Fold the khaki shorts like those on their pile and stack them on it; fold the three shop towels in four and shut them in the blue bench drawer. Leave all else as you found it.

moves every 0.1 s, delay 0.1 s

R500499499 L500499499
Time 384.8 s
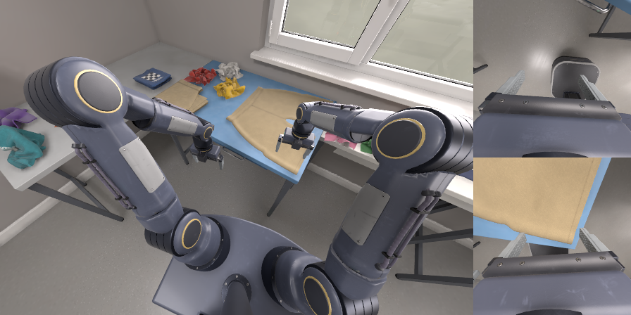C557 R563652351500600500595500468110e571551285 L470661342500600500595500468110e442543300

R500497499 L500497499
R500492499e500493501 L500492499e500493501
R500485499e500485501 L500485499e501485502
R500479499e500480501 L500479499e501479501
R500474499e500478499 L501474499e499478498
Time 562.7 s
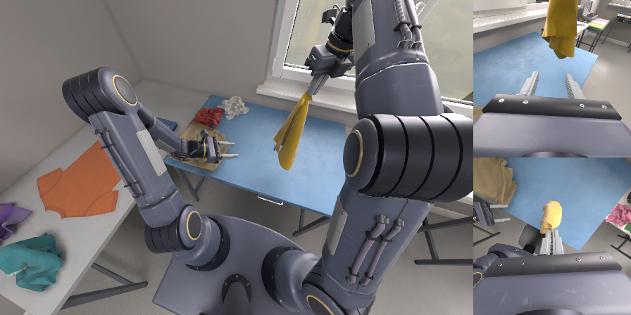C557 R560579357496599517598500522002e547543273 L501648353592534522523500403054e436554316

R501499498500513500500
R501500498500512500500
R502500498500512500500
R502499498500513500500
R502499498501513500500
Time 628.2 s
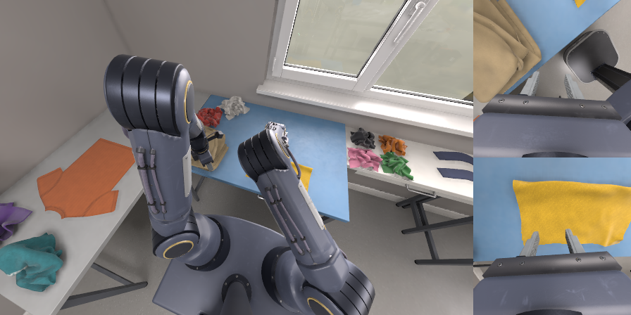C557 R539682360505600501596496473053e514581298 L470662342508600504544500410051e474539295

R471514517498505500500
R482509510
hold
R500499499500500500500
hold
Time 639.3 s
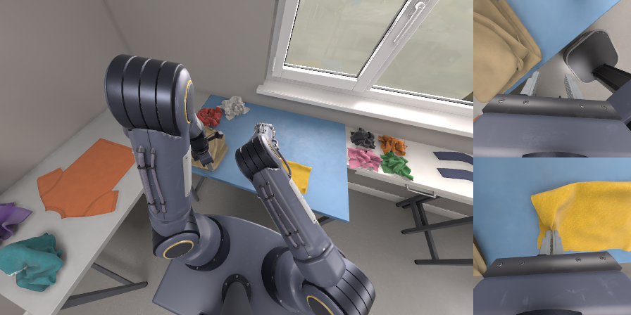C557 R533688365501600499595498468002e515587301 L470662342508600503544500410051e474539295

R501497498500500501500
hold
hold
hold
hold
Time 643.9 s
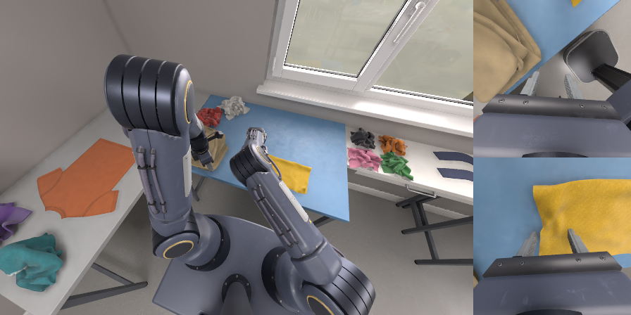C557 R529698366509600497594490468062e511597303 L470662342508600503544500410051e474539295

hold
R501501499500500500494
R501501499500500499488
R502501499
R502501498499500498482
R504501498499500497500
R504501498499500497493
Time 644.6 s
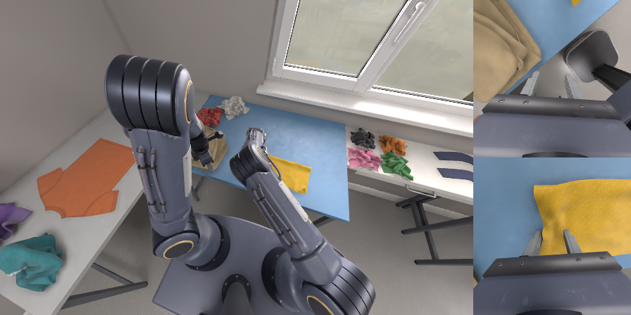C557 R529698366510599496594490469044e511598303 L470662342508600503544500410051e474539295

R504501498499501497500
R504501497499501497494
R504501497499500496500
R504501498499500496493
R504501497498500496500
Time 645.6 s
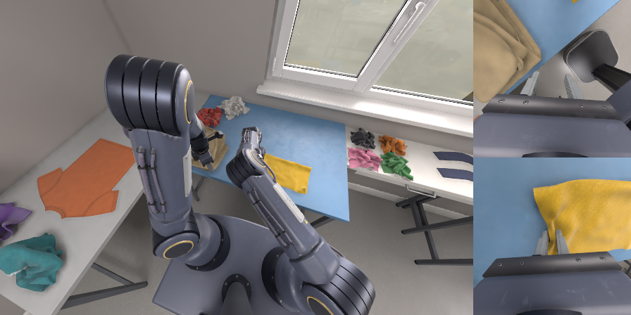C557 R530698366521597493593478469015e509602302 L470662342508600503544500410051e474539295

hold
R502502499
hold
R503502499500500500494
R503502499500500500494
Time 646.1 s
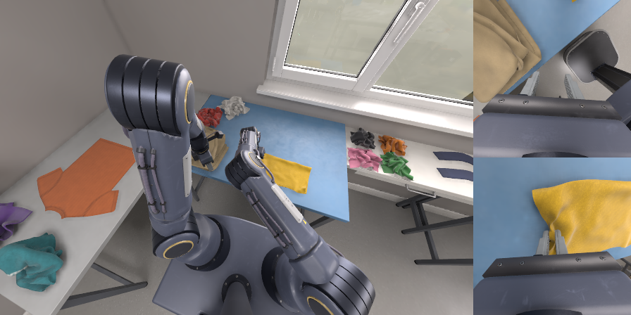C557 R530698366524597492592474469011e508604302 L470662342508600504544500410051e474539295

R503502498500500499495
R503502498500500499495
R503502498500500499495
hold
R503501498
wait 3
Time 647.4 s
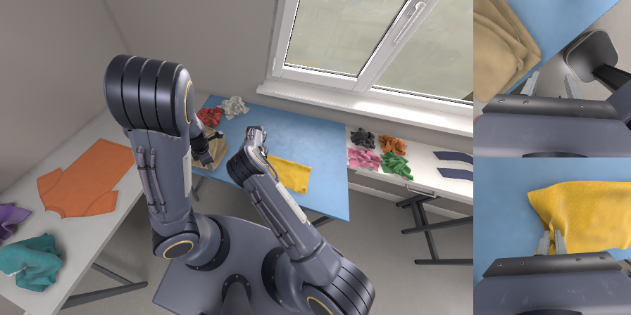C557 R533693365514599495594485469010e510595301 L470661342508600503544500410051e474539295

R505485498503501509500
R505485497503500509500
R505486497502500508500
R502491498
hold
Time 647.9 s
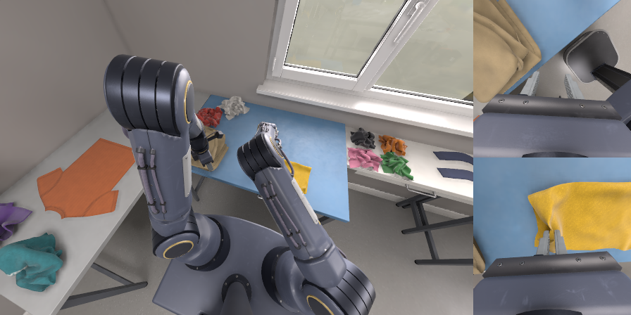C557 R535686364500600499595500468010e517584301 L470661342508600503544500410051e474539295

R501499499501500500500
hold
hold
R506508497
R511515495
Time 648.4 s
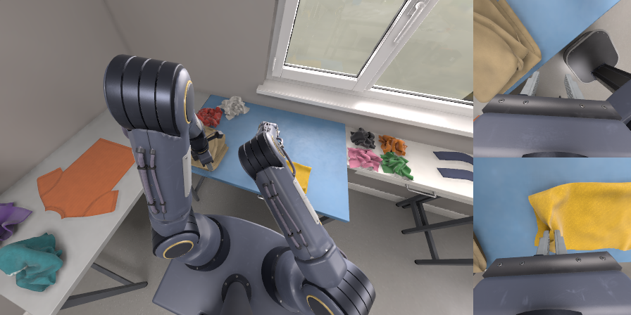C557 R536687364500600500595500468010e517584301 L470661342508600504544500410051e474539295

R512517495
R509513496e502508505
R506509497
R504506498500500500508
R502503498
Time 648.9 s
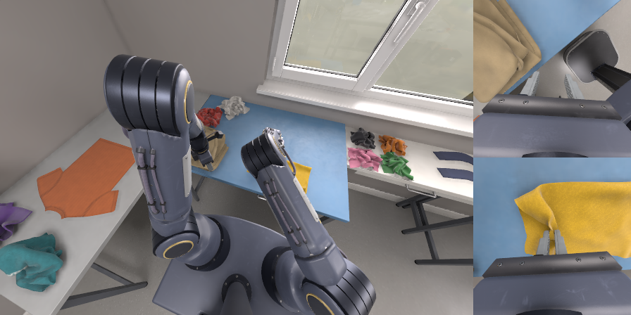C557 R540694362500600500595500468010e519588304 L470662342508600503544500410051e474539295

R500501499500500500510
R499500499500500500506
R498500500500500500503
R497500500
R497500500500500499510
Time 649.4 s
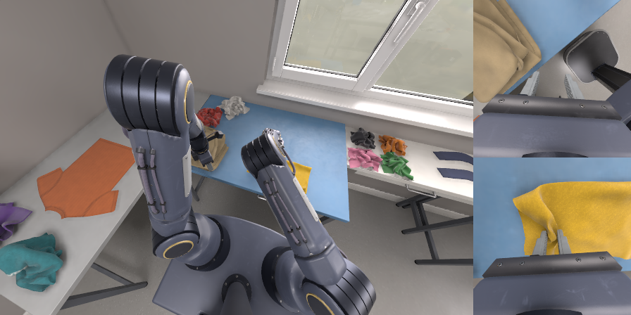C557 R539695362500600500595500468020e519588304 L470662342508600503544500410051e474539295

R496499500
R496499501500500498517
R496500501499500498500
R495501501499500498507
R496500500499500498500
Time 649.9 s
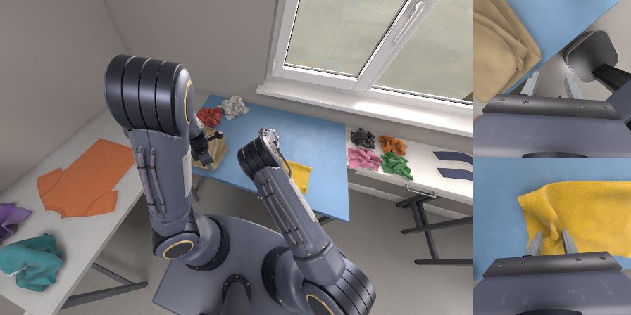C557 R537695363503600499595497468044e516590303 L470662342508600503544500410051e474539295

R496499500500500498507
R497500500
R499501500500500499500
R500502500
R500503499
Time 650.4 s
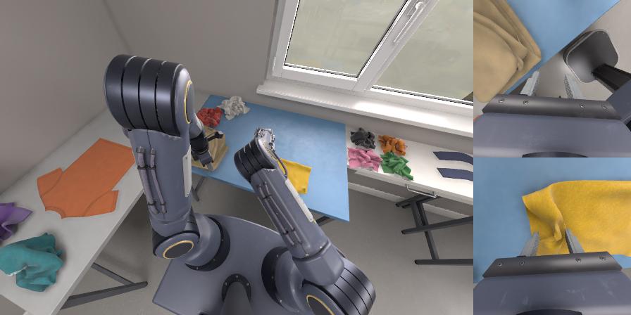C557 R535696364506600498595494468052e514592303 L470662342508600503544500410051e474539295

R500505499
R501506499
hold
hold
hold
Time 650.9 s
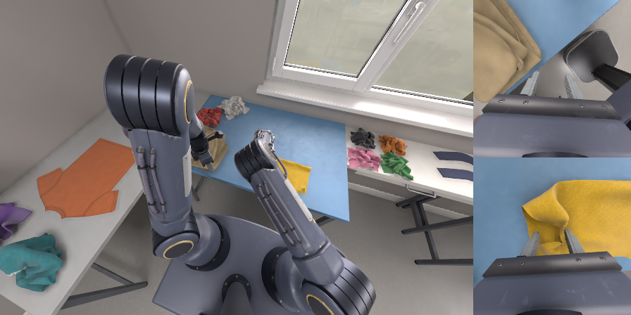C557 R535698364506600498595494468052e514594304 L470662342508600503544500410051e474539295

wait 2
R500492499501500503504
R499484499502500506496
R496479498502500505500
R492479495500500502488
R486478493e489488488
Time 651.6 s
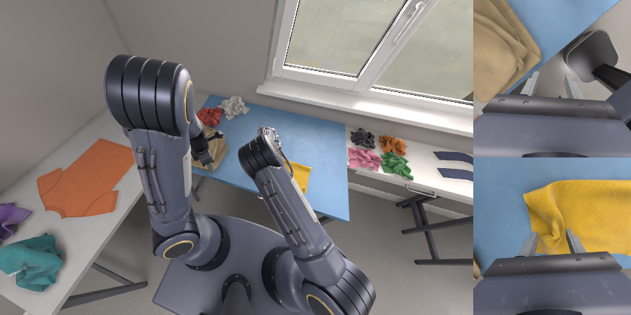C557 R533690363500600500595500468051e516586302 L470662342508600503544500410051e474539295

R484480491
R488487493
hold
hold
hold
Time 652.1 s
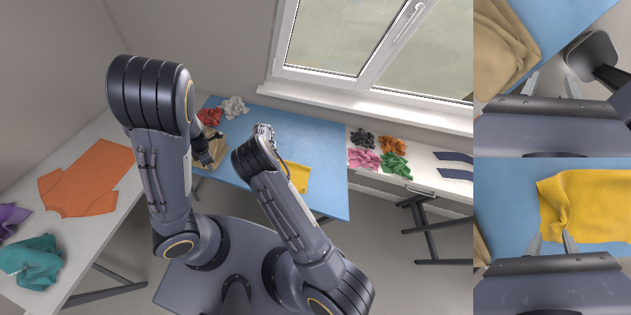C557 R529686361500600500595500468040e513583298 L470662342508600503544500410051e474540295

hold
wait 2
R496505496501500500491
R491511493501500500482
R489514493500500500500
R491513494500500500473
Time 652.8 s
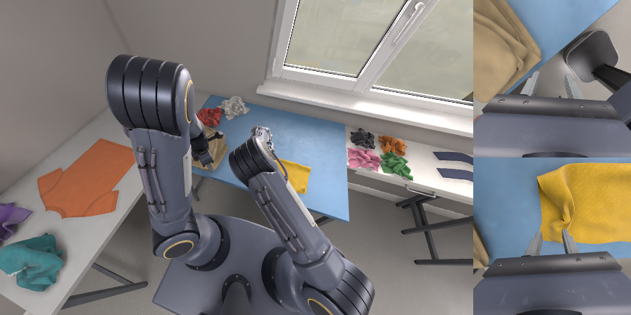C557 R526689360500600500595500468040e511584297 L470662342508600503544500410051e474540295

R493512495
R496511496
R498511498
R500512499
R501510499
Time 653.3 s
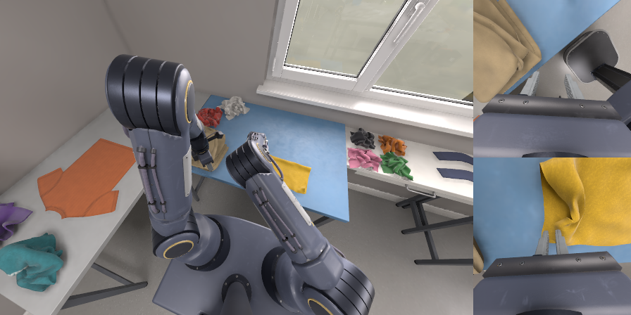C557 R523696358500600500595500468013e509588298 L470662342508600503544500410051e474540295

R501507499
R500503497
R499500496
R498499493
R497500491
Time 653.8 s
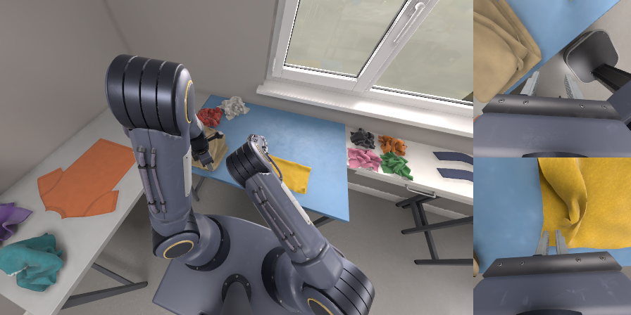C557 R523698357500600500595500468013e509589298 L470662342508600503544500410051e474540295

R497499489e494498494
R496499488
R496499487
R496499488
R497500489
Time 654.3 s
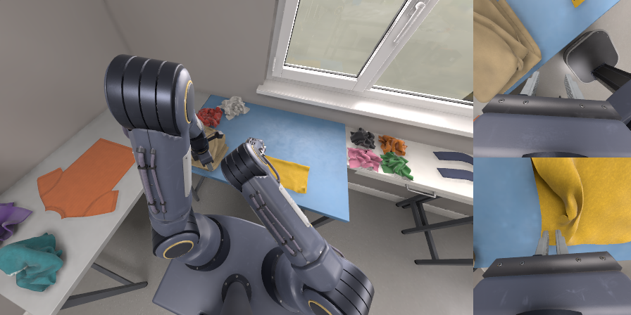C557 R521698351500600500595500468013e506587295 L470662342508600503544500410051e474539295

R497500490
R498499492
R499499494500500500511
R501496497
R503491499500500500521
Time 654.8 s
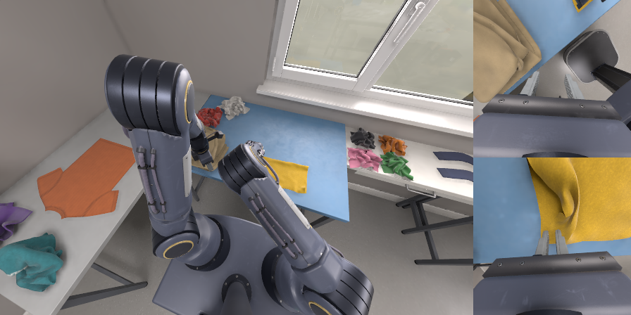C557 R520698348500600500595500468013e505585293 L470662342508600503544500410051e474539295

R506484501
R508478502500500500532
R510474503e504488496
R510474504
R506484503
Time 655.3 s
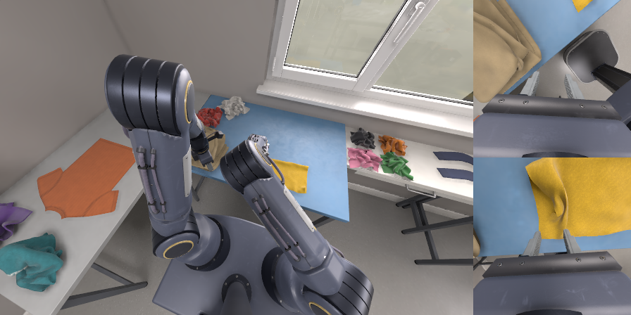C557 R524687350500600500595500468045e507578291 L470662342508600503544500410051e474539295

hold
R501499499
hold
R502500500500500500495
R509503505
R517506510500500500490
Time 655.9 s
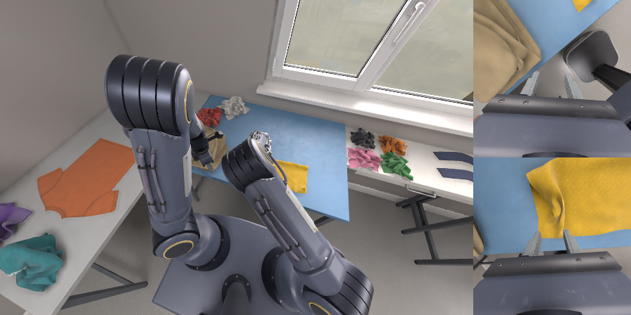C557 R526686351500600500595500468040e509578292 L470662342508600504544500410051e474539295

R520508512
R518508511500500500495
R513509508
R509509505
R504510502
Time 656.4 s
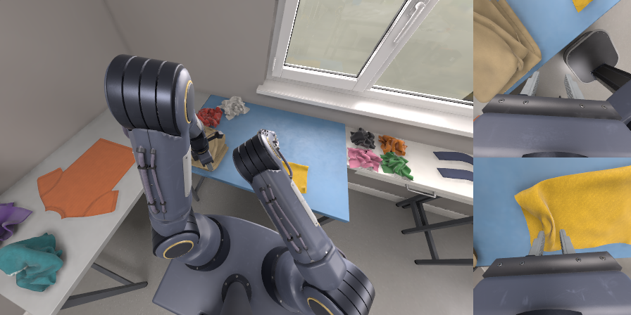C557 R533690356500600499595499468030e514582298 L470662342508600503544500410051e474539295

R502511500
R501512499
R500512499
R500510499
R500507499501500501504e498507502
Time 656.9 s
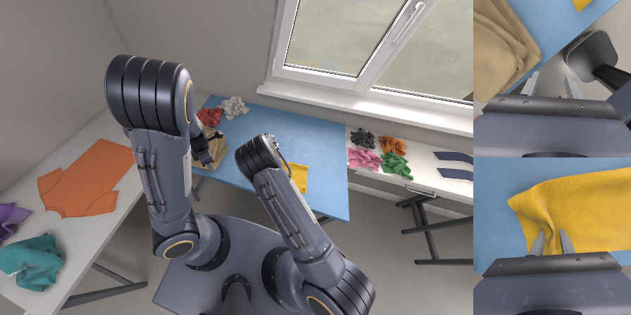C557 R534697357500600499595499468030e515587301 L470662342508600503544500410051e474539295

Re498504501
R500500499500500500500
hold
R500500499500500500504
hold
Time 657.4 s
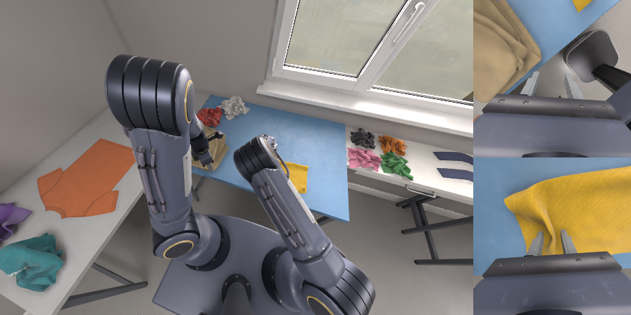C557 R534698357500600500595500468038e514588301 L470662342508600503544500410051e474540295

R499499499500500500505
R499499500
R498499500500500500504
R498500500
R498500499500500500504
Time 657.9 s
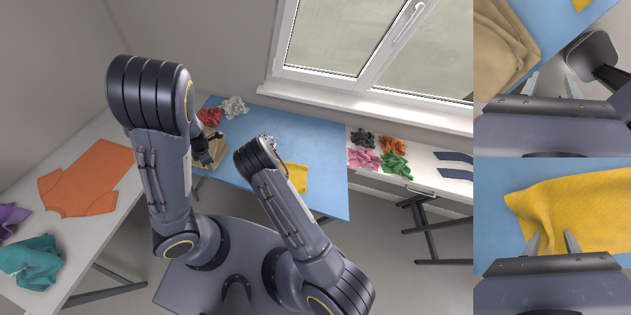C557 R533698357500600500595500468047e514588301 L470662342508600503544500410051e474540295

R498500499
R497499500500500500505
R497499500
R497499500501500500504
R497499500
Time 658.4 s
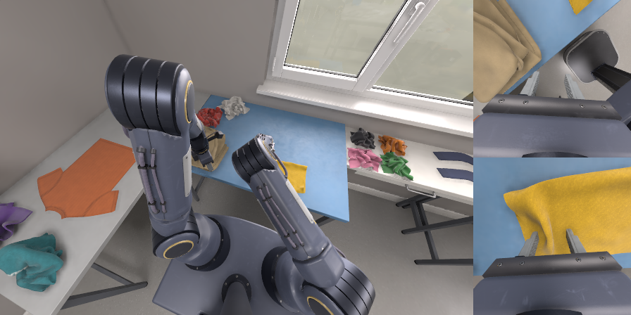C557 R531698358500600500595500468060e513589301 L470662342508600503544500410051e474540295

R497498500
R497492499
R496483498
R495474496
R495470495
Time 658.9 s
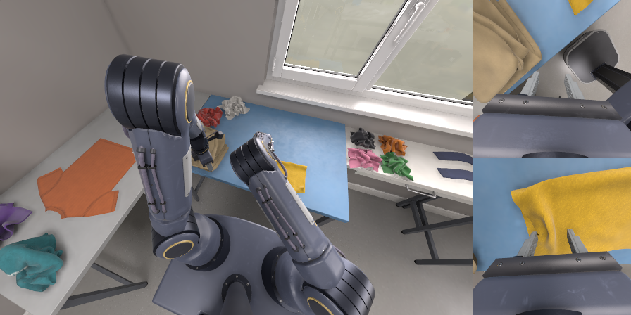C557 R529692357500600500595500468060e512585298 L470662342508600503544500410051e474540295

R497479497
R499491499
hold
hold
R498510500499500499500
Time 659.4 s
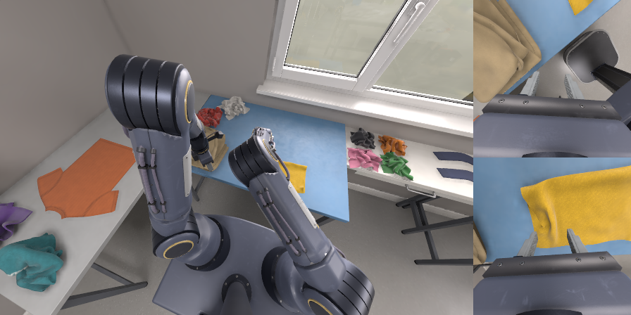C557 R528687357500600500595500468060e511581296 L470662342508600503544500410051e474540295

R496520502499500497497
R497522503499500497500
R498517502500500498500
R499513500500500499500e496514503
R500510500
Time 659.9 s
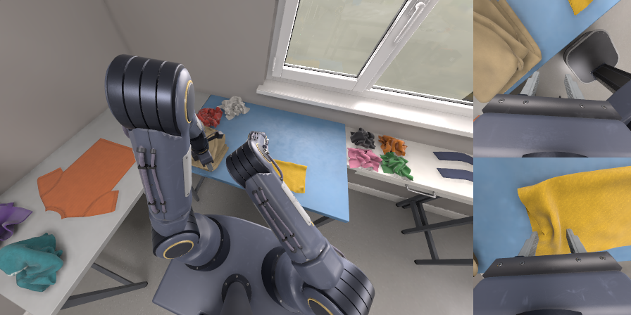C557 R526696358504600498595496468057e509590298 L470662342508600503544500410051e474539295

R500507499
R500504499
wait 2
R501501499500500500495
R502501499500500500490
R502500499500500499500
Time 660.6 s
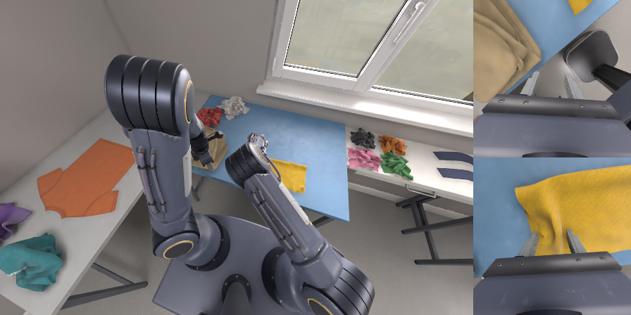C557 R526698358504600498595496468057e509591299 L470662342508600504544500410051e474539295

R502500498500500499485
R502501498500500499500
R502500498500500499494
R502500498
R502500498499500499495
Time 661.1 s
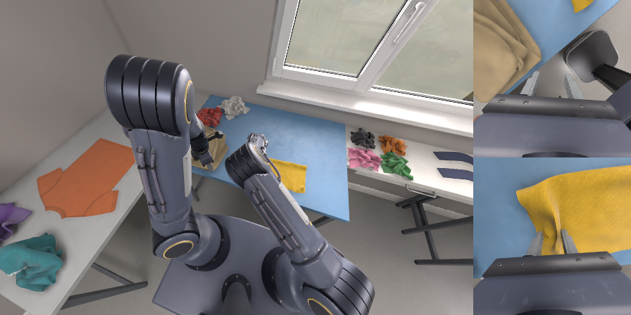C557 R527698358505600498595495468036e509591299 L470662342508600503544500410051e474539295

R502500498499500498500
R502500499500500498495
hold
R502500498500500498494
R502500498499500498500
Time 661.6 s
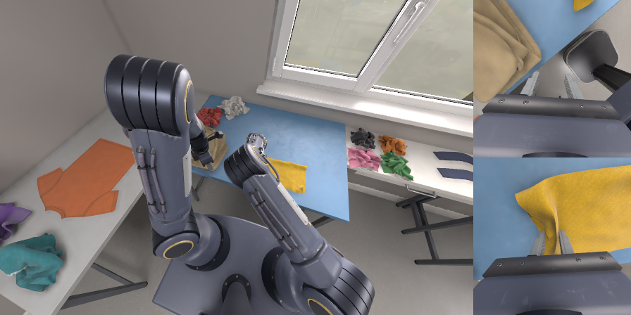C557 R527698358507600498594492468021e508592298 L470662342508600503544500410051e474539295

R501500498499500498494
R502500498499500497500
R502500499499500496494
R502500499499500496500
R501500499499500497495
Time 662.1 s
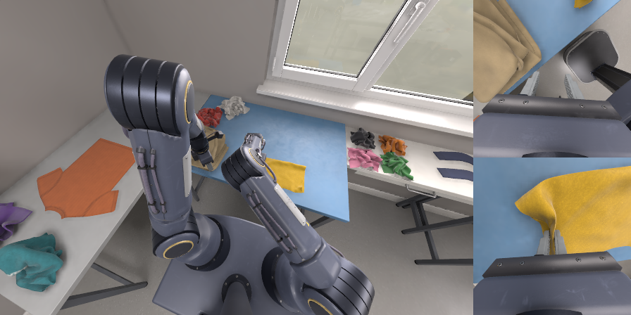C557 R528698358513599496594486468008e506595298 L470662342508600503544500410051e474539295

R501500499499500498500
R501500499499500498500
hold
hold
hold
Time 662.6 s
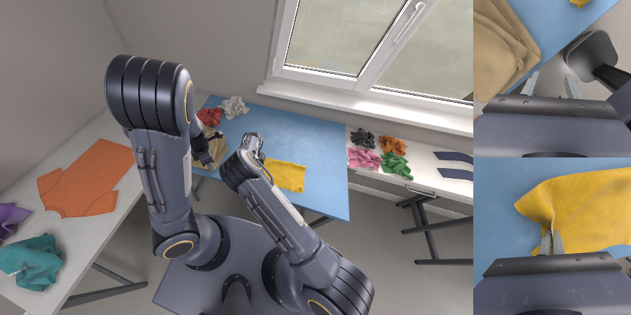C557 R528698358516598494593482469004e505596298 L470662342508600503544500410051e474539295

R501499499
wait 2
R500499499
R501498499501500501500
R503493498502500503500
R505487497502500505500
R506485497502500505500
R506486497501500505500
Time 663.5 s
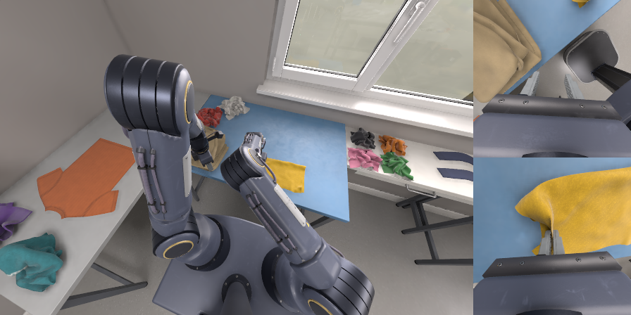C557 R529694357512599496594488468004e507590297 L470662342508600503544500410051e474539295

R506486498502500506500
R506486498502500506500e510484500
R506486497502500506500e509485499
R505488497501500505500e510487499
R504492499
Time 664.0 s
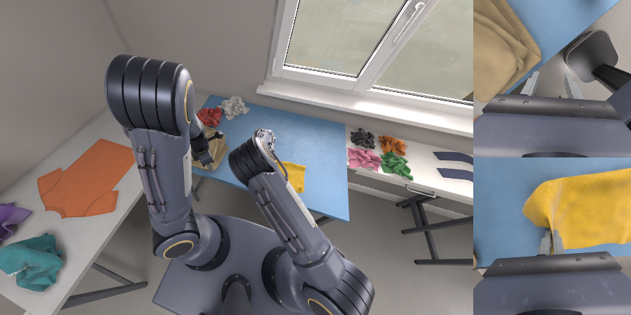C557 R532688356501600499595499468004e513581297 L470662342508600503544500410051e474540295

hold
R500499499
R500500498501500500500
hold
hold
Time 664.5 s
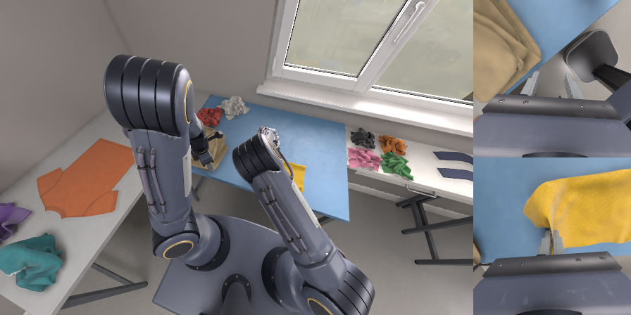C557 R533686356500600500595500468004e513580297 L470661342508600503544500410051e474539295

hold
hold
R505492498501500504500
R511484497502500507500
R514481496503500509500
R514484495503500509500
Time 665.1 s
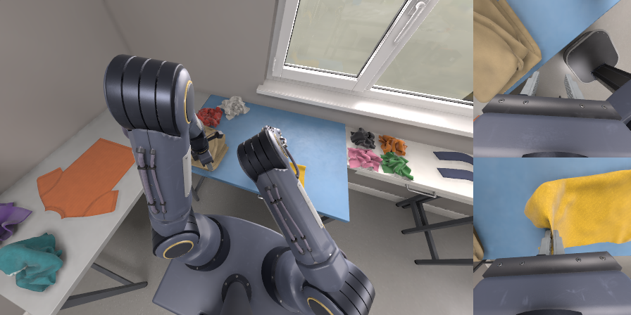C557 R536682356494600502595507468004e520573296 L470661342508600503544500410051e474539295

R515486495503500508500
R515488495503500508500
R515491495503500508500
R516494495503500509500
R517496494502500509500e528493504
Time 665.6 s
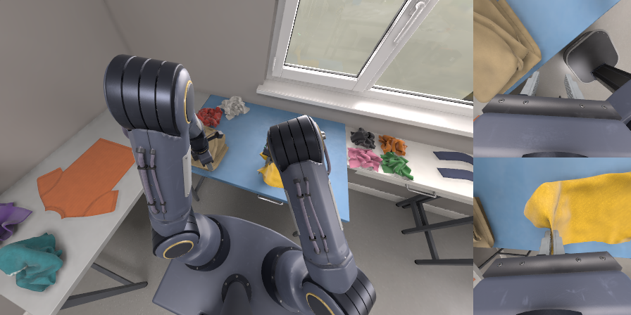C557 R543676353478597508592523469004e535565297 L470661342508600503544500410051e474539295

R518498494502500508500
R518500494503500508500
R518500494503500509500
R520500494503501509500
R520500494503500508500
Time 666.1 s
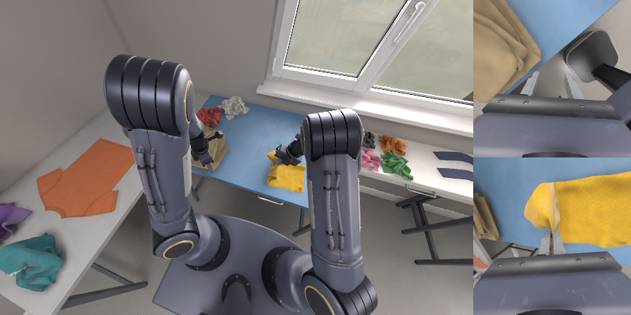C557 R553676351463592512587539471004e551563298 L470662342508600503544500410051e473539295

R521501493503500508500
R520502493503500508500
R513501496502500505500
hold
hold
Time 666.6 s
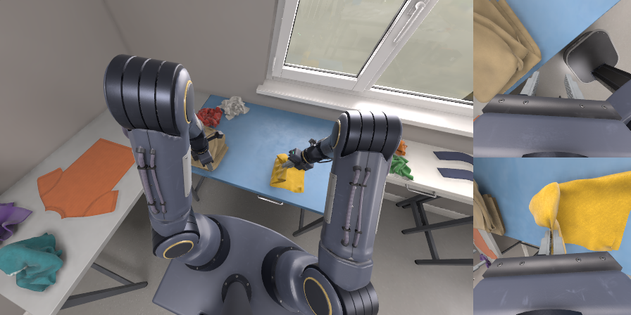C557 R562677348453586516582550473004e563564299 L469661342508600504544500410051e473539295

hold
hold
hold
hold
R499500499
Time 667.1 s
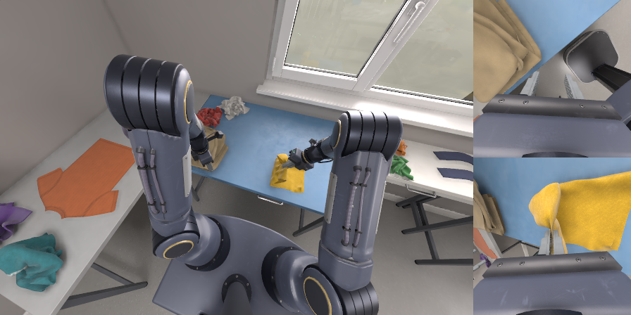C557 R562677348453587516582550473004e563564299 L470662342508600503544500410051e473539295

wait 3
R501500498
R506503497e501504504
R511507496
R514510495
R514510495500500499500
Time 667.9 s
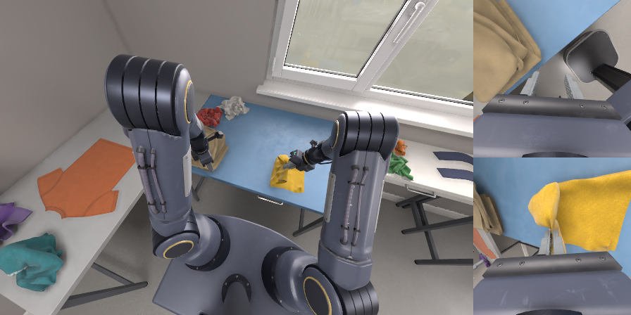C557 R564679348453587516582550473004e564565300 L470662342508600504544500410051e473540295

R513510496
R512511496499500499500
R511511496499500498500
R511511496
R510512495500500497500
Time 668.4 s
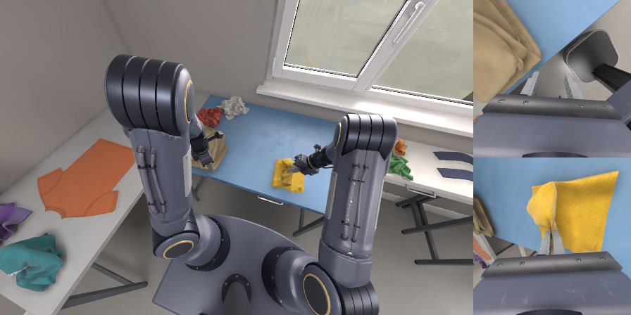C557 R571686346455588515583547472004e569570303 L469662342508600503544500410051e473539295

R510514495499500495500
R509514496498500494500
R509514497498500493500
R507512497498500493500
R504507498498500494510e487506505
